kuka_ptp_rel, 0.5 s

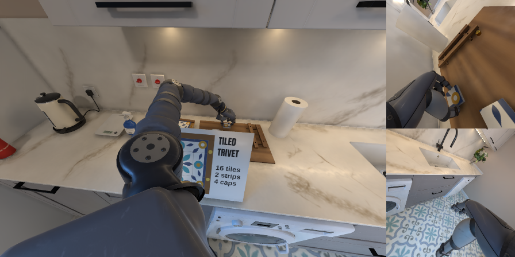R joints 13 62 27 121 68 -103 16, 425 -439 278, 0 0 -100, 100 0 0, 96, tips 15 -12 123, 21 106 124, 4 106 125, -13 107 122, -28 104 102. L joints 85 71 -117 62 136 -29 -66, 563 584 25, 9 19 -98, -89 45 0, 27, tips 15 -18 124, 15 -75 126, 6 -44 70, -10 -40 62, -21 -39 56. Torso joints 825. Base. Head 66 43. Camera 84 76 601, 30 67 -68, 91 -41 0

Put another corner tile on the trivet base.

R: PTP_REL {A1 0.11, A2 0.07, A3 -0.21, A4 -0.04, A5 -0.01, A6 0.06, A7 0.07}
L: PTP_REL {A1 8.08, A2 15.00, A3 -0.41, A4 15.05, A5 -13.18, A6 -4.08, A7 5.32}
L: GRIP(12.2)
L: SET_middle({middle_x 0.0, middle_y -0.1, middle_z -4.2})
L: SET_ring({ring_x 0.1, ring_y -0.4, ring_z -2.9})
L: SET_little({little_x -0.6, little_y -0.3, little_z -2.2})
